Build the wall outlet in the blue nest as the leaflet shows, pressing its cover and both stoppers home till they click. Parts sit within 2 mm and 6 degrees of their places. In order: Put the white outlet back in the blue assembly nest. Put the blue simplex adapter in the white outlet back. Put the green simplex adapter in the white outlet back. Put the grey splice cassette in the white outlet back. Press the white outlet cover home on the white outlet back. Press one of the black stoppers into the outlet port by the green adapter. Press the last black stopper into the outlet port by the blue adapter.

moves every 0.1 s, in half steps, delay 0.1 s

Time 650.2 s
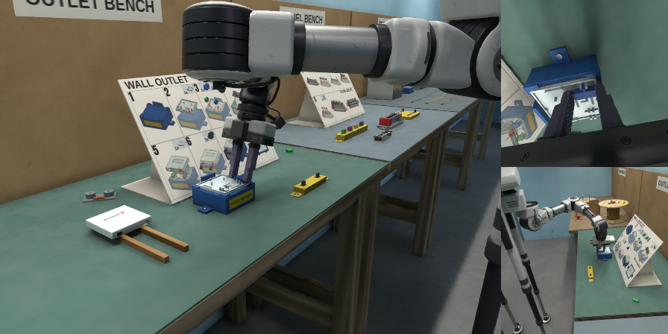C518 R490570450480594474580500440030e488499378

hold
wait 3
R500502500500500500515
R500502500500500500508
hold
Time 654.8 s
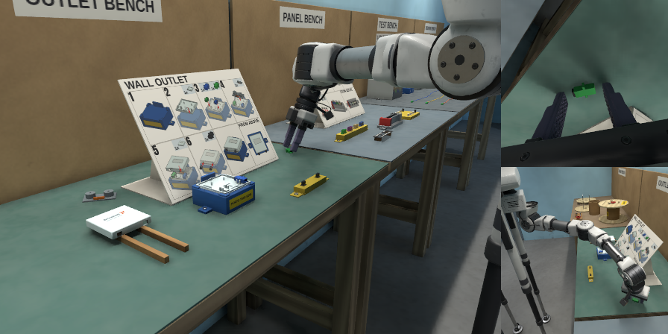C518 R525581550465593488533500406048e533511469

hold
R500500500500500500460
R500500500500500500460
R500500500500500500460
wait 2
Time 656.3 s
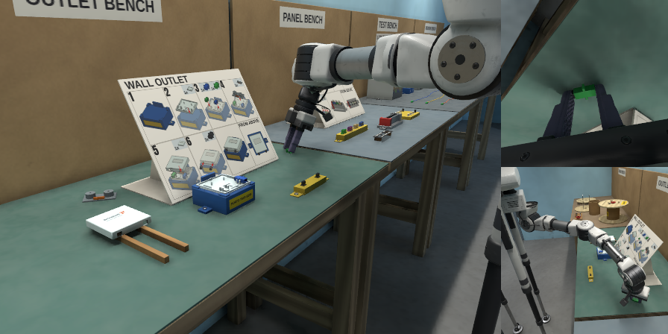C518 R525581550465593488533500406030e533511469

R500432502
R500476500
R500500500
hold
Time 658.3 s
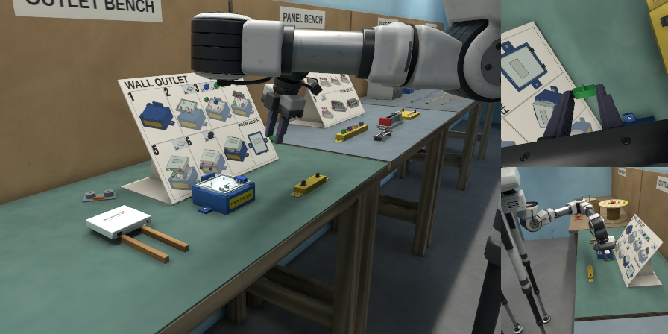C518 R509558489478596518557527423030e487500396

R445506387481480504500e506484414
R441506388477480503500e511478427
R438510390471478503500e511476441
R436514392468478500500e512476453
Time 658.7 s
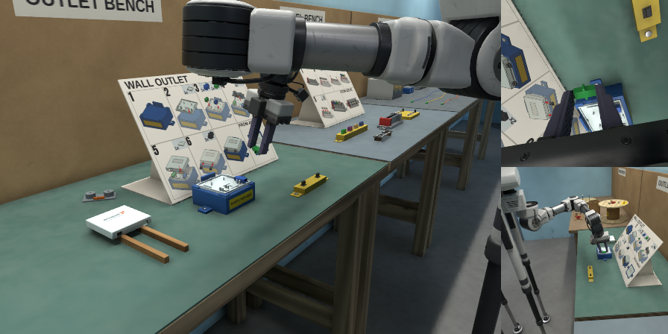C518 R498559466475597504567521429030e488497377

R434516396464478500500e508480463
R435520402464480500500e507484475
R454528430472484499500e503492492
R472532461484490500500e500504500
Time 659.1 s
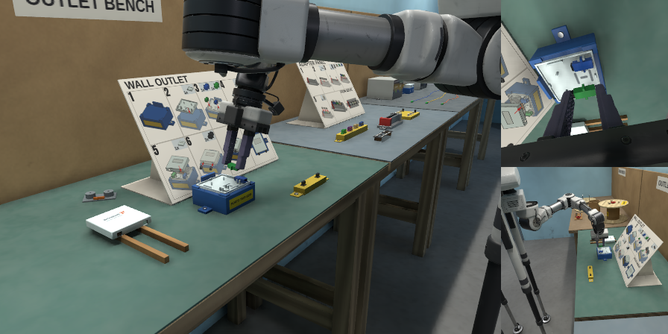C518 R485562444476595478577505437030e490493369

R488520484
R496508496498500500500
hold
hold
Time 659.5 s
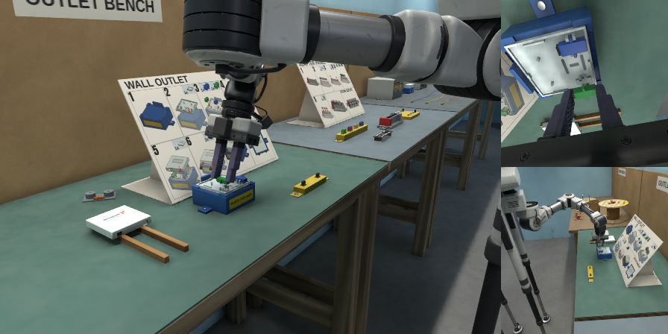C518 R481567439478593470580500440030e490494368

R500500500
hold
R500502498505500507500
R502510498514500520500
R502512496516500522500
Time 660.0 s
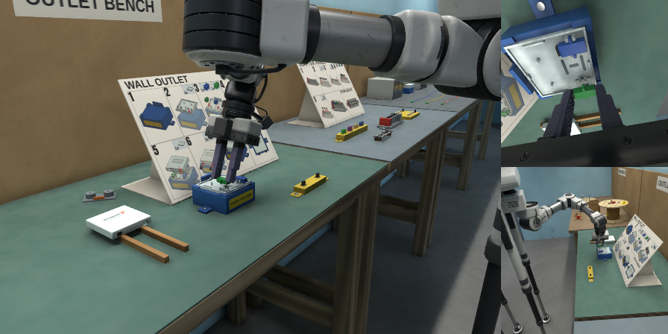C518 R481567439477593471580502440030e491494368

R502510498
R500506502
R502504504
R501504506
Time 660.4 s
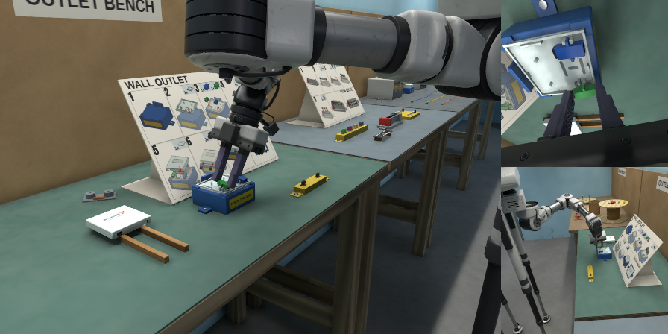C518 R482569438467592477579513440030e491494365

R497506506496500496500
R496506504491500489500
R498508502488500482500
R500506500490500483500
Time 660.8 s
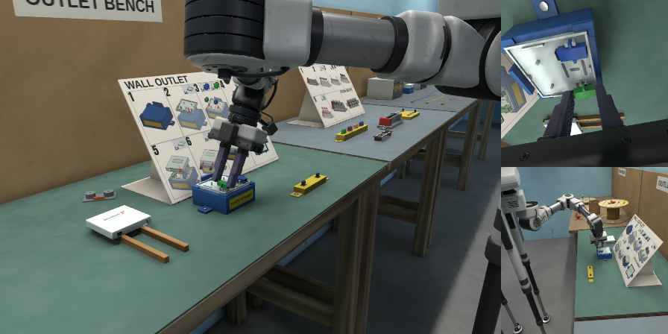C518 R482569439469592476579511440030e491495367

R500506500493500491500
hold
hold
R500502500
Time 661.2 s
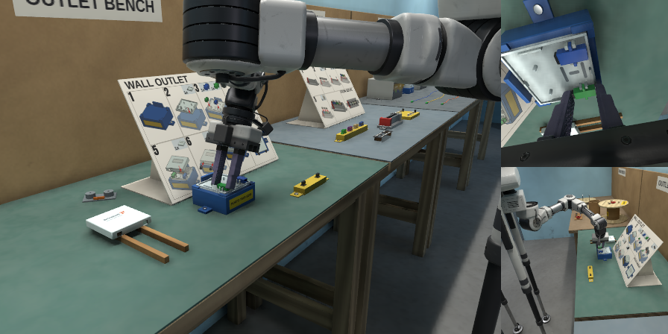C518 R481570439477593470580500440030e490496369

hold
hold
R500502500500500500514
R500502500500500500508
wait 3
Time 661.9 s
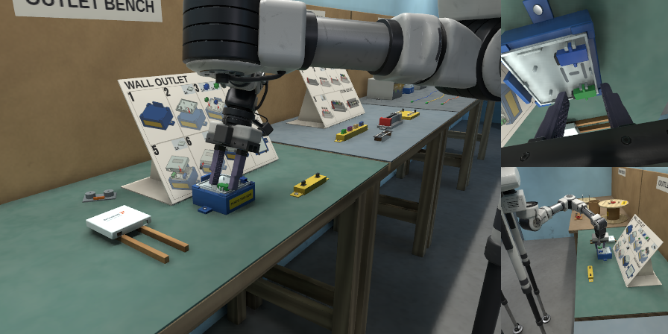C518 R481570439477593470580500440044e490496369

hold
hold
R500500500500500500504
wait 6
R504472504e502478502
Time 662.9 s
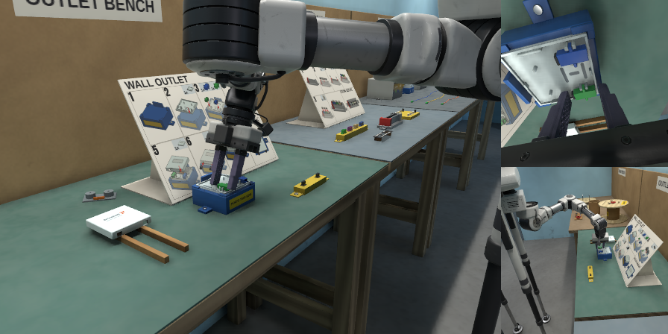C518 R481570439477593470580500440038e490496369

R504448504502502500500e505466493
R484454486508516499500e516474453
R459480457515532496540e531492407
R433494436519546494540e547506375
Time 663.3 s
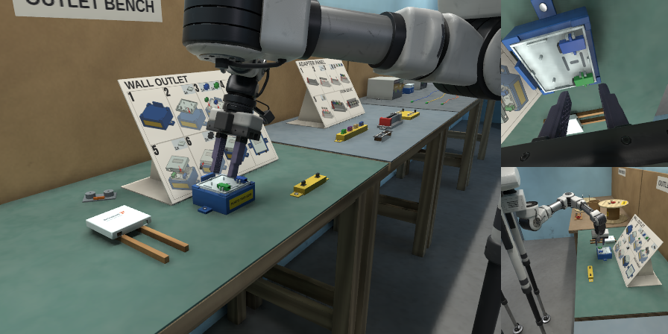C518 R481563438476593473577501436038e491492366

R420494428519556496540e560508368
R410494429514566500540e562510386
R403494434506572503540e552512417
R395494447495578505531e534506450
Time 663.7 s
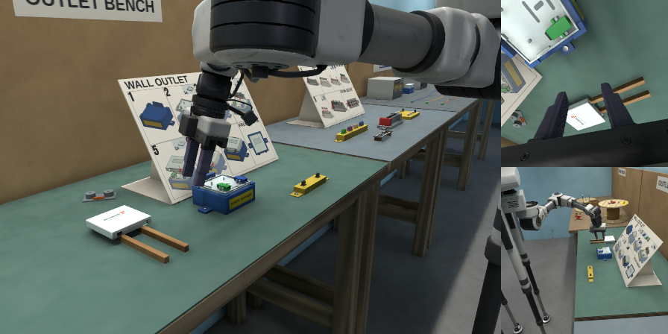C518 R466562424473596494548508413051e502493342

R390496461489584507500e514506480
R389496483483588506500e493502509
R389500503479590506500e474506535
R394502532481590506500e459512558
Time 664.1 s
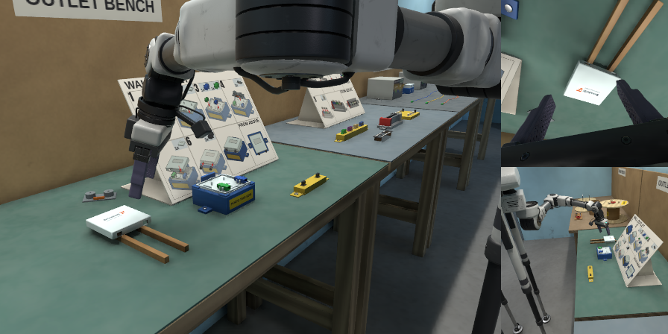C518 R447561416470595505500505400082e506494336

R399506555485588504500e451520575
R409510574492584501500
R417516587498580500500
R428524596506574499500
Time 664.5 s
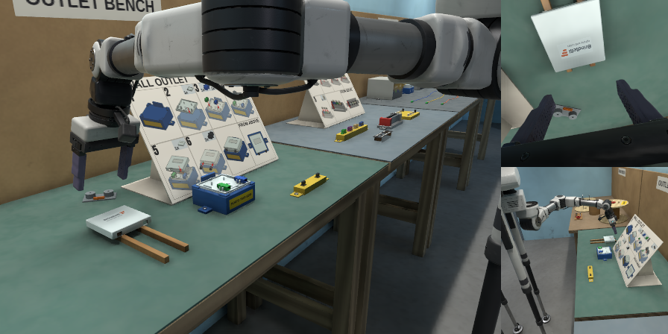C518 R423562425474596513435493424082e497498350

R438534601514566500500
R452542601518558500500
R467544595518548502500e482542603
R489538575512528501500e491530573
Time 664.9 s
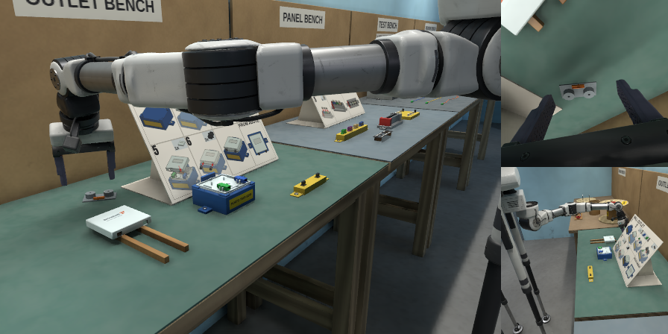C518 R409568444486594531408499462082e489510372

R506526553e498516538
R511516527502502500500
hold
hold
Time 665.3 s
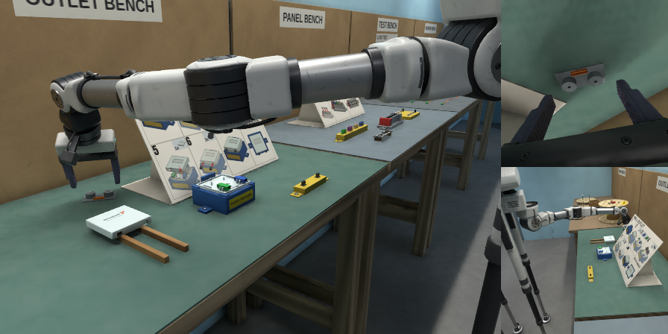C518 R408573455490592538403500474082e488514383

hold
hold
R500500502
R502500502
hold
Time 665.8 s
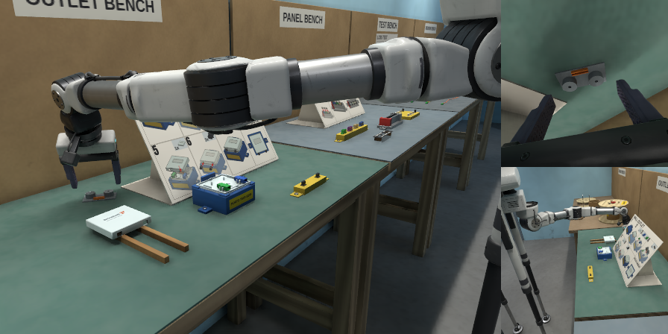C518 R408574456490592538403500474082e488515382

hold
hold
R499516506
R499530512
R498534514
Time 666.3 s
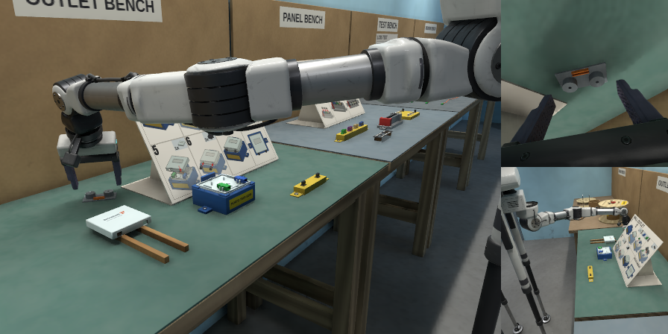C518 R408575456490592538403500474082e488515383

R499526512
R497514506
R498506502
hold
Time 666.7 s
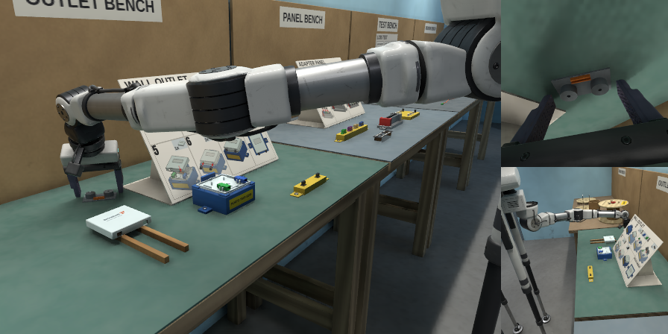C518 R408580458490592538403500474082e488518386

R500500500500500502460
R500500500500500502460
R500500500500500500460
R502500500500500500460
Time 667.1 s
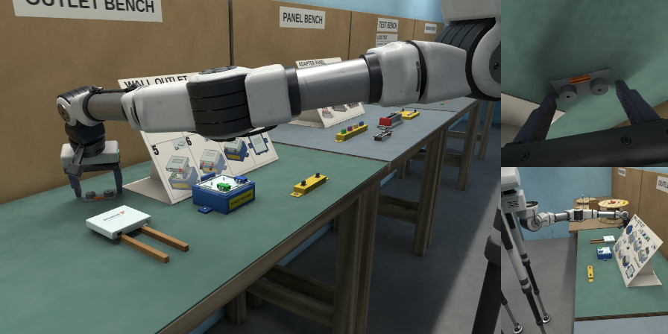C518 R407580458489592538403499474072e488518386

R502500500500500500460
R500500500500500500490
R498500500500500500490
R500500500500500500490
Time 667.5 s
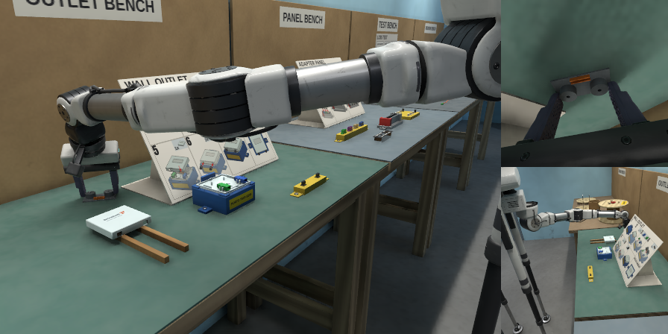C518 R408580458489592538403499474061e488518386

hold
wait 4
R495478493
R489458487
R486444482
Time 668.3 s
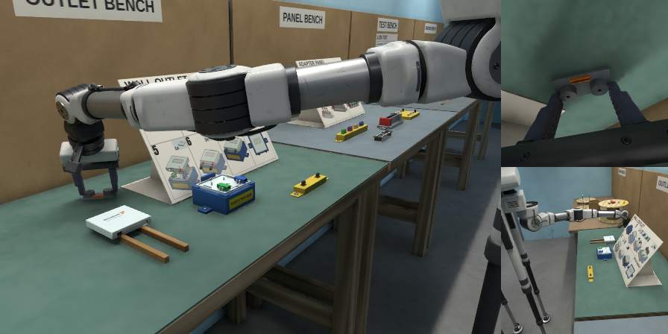C518 R407577457489592538403499474061e488518386

R488450484
R491468489
Re498484500
hold
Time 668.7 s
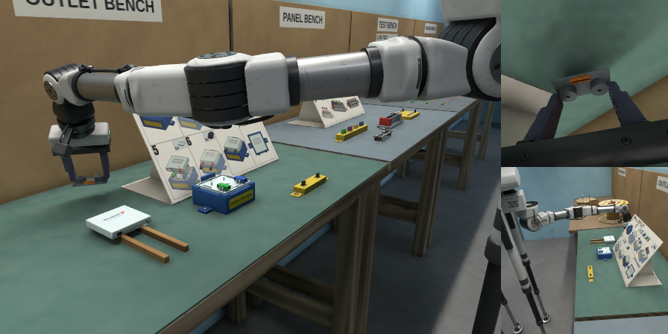C518 R405569455489592538403499474061e488513385

hold
hold
R518482470494492503500
R537464438487486509500
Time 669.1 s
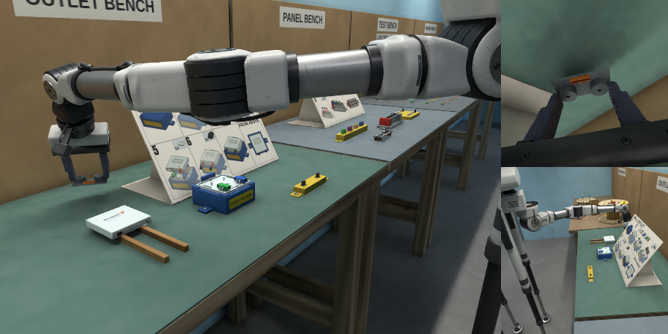C518 R405569454489592538404499474061e487512385

R552454414482482512500
R563456413483480510500
R575468414483478508500e539444392
R584478417485476508500e544446400
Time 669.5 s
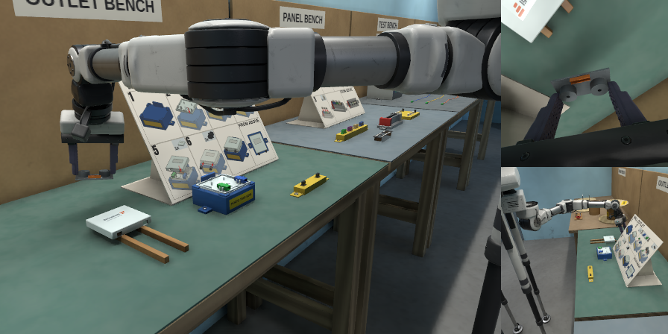C518 R416561438477594524409488461061e492504362

R595488429489472507500e549456407
R603492446496472504500e548466421
R612498473502472498500e541476438
R615500499509472495500e534482454
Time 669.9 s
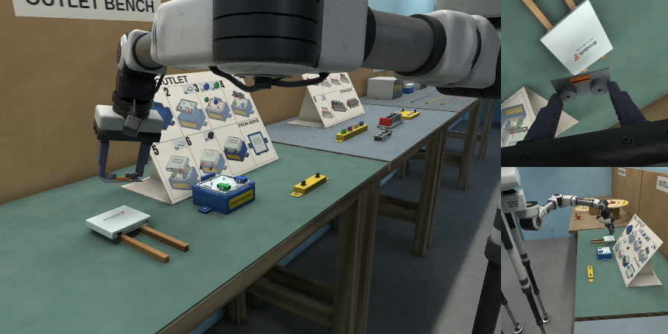C518 R436558425469594514418481446061e501495343

R613504529515474494500
R609506553517476492500
R600510570517478492500
R591512581517480494500e476516531
